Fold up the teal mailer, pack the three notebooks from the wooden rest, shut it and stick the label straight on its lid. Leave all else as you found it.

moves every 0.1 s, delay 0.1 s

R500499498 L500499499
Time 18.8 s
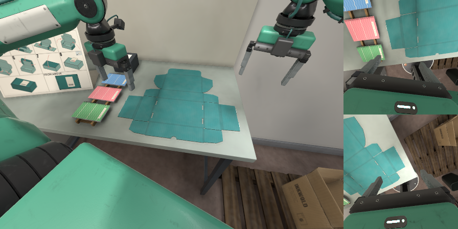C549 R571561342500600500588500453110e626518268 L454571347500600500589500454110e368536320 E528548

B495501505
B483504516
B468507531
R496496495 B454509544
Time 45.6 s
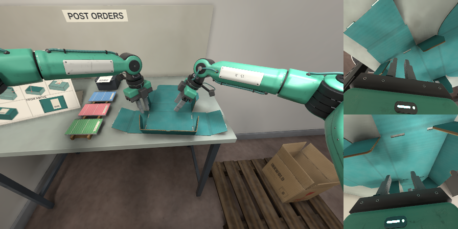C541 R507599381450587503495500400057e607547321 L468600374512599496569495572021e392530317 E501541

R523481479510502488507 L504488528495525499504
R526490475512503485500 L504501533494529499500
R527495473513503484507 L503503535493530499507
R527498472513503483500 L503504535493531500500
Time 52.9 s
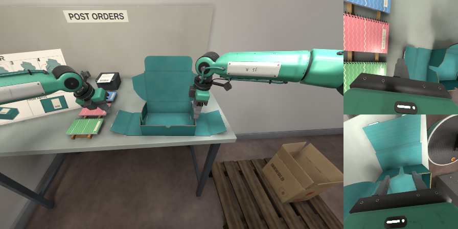C541 R528599368491600502496501400062e609531317 L427603372524591533597476496000e355538285 E501541

hold
hold
R501509498498500499497 L502514491500498499500
R501509497496500499500 L505526484500497498500
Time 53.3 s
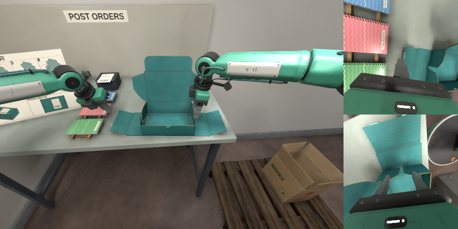C541 R528599368491600502496501400062e609531317 L428603373524591533597476496000e355538285 E501541

R501508497496500500500 L510526487500497496500
R501509497496500500500 L515516495500499496510
L513501499500500496509
L511488499500500495522e501496500
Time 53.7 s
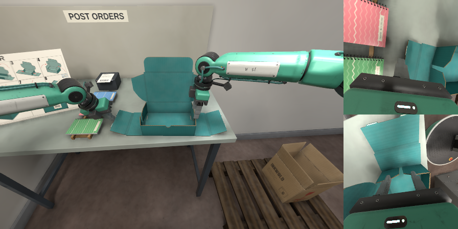C541 R528600367491600498496498400058e609531317 L431612369527590534596472500000e354542284 E501541

L509481500500500494500
L510479501500501492532
L515478502500501490500
L520476503500500487516
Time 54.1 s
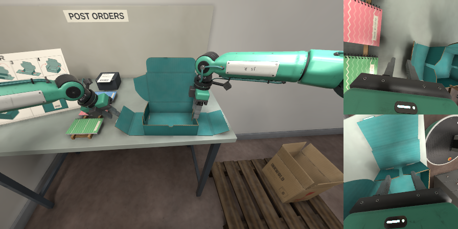C541 R528599367491600497496497400058e609531317 L435605369536587534592462499040e354541283 E501541

L525478502499500485500
L529483502500500484508
L534490501500500484500e504506509
L537496500500500485500e506505512
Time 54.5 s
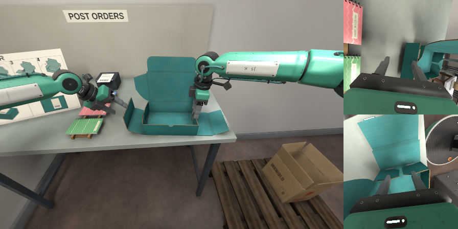C541 R528599368491600498495497400059e609531317 L444597370551579534584446499063e354543283 E501541

L540501499500499487500e508505515
L542504499502498489491e511504518
L538506499503497494500e514496519
L533506498504497497500
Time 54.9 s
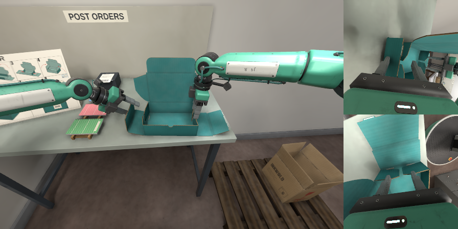C541 R528600367491600498495497400058e609531317 L459598370565568535572431500054e357545289 E501541

L522503498503498499500
L512502498
hold
hold
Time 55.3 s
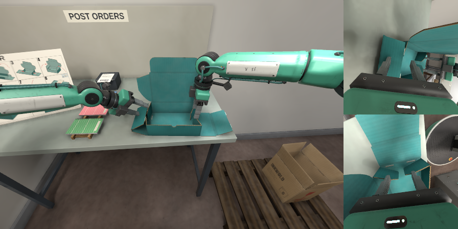C541 R528600368491600498495498400060e609531317 L467598370565565540571430499055e360541293 E501541

hold
L497498500498502501519
L491494499495504503539
L486492499494505504500
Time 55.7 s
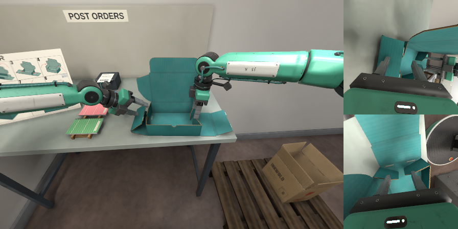C541 R528600367491600498495498400058e609531317 L465597369564568536573432500084e360542292 E501541

L483493498493506505526
L482495498492507506500e500499500
L483497497492507506500e502497502
L490498498495505504500
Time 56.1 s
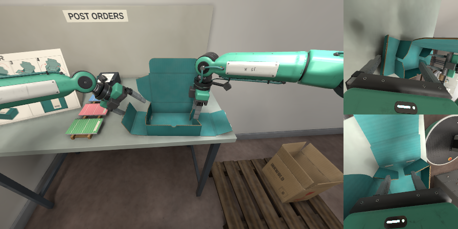C541 R528600367491600497495497400058e609531317 L458596369561576523578437500110e359542292 E501541

hold
hold
hold
L507511502499501500500
